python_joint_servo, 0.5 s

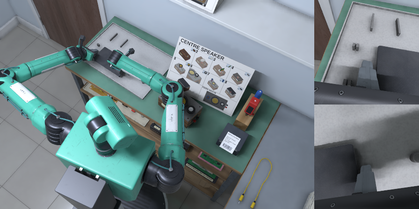R joints 83 -18 -96 59 -113 83 92, 617 229 34, 32 -8 -94, -22 -98 1, 0. L joints 70 75 -89 100 -124 26 32, 670 470 34, 75 -15 -64, -21 -98 -1, 0. Torso joints 614. Base. Camera -238 -324 1506, 43 19 -88, 41 -91 1
right.servo_j([1.457, -0.307, -1.684, 1.027, -1.970, 1.455, 1.603])
right.gripper.move(0.000)
left.servo_j([1.220, 1.316, -1.551, 1.739, -2.165, 0.450, 0.552])
left.gripper.move(0.000)
torso.move(0.614)
base.move(0.000, 0.000, 0.000)

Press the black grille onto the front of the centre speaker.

right.servo_j([1.458, -0.305, -1.683, 1.029, -1.970, 1.455, 1.602])
left.servo_j([1.221, 1.316, -1.548, 1.742, -2.166, 0.455, 0.555])
